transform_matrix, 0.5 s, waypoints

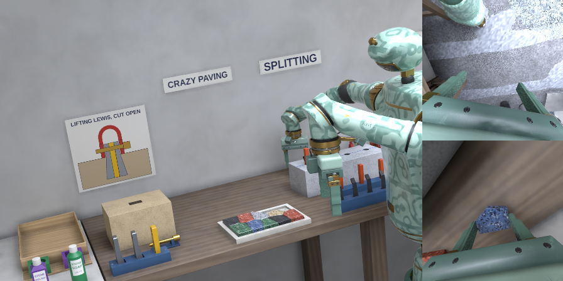R 337 -712 846, -1 -1 -100, 98 -19 -1, 68. L 416 421 1108, 0 0 -100, 0 100 0, 110. Base. Camera 646 1672 1608, 2 -97 -25, -99 2 -14
right matrix: 0.193 0.981 -0.008 0.337 0.981 -0.194 -0.006 -0.712 -0.007 -0.006 -1.000 0.846; gripper: 0.068
left matrix: -1.000 -0.001 0.000 0.416 -0.001 1.000 -0.001 0.421 0.001 -0.001 -1.000 1.108; gripper: 0.110
base: 0.000 0.000 0.000

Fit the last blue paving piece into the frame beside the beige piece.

right matrix: 0.483 0.876 0.002 0.418 0.876 -0.483 -0.003 -0.597 -0.002 0.003 -1.000 0.956; gripper: 0.058
left matrix: -1.000 0.000 0.000 0.416 0.000 1.000 -0.001 0.422 0.000 -0.001 -1.000 1.108
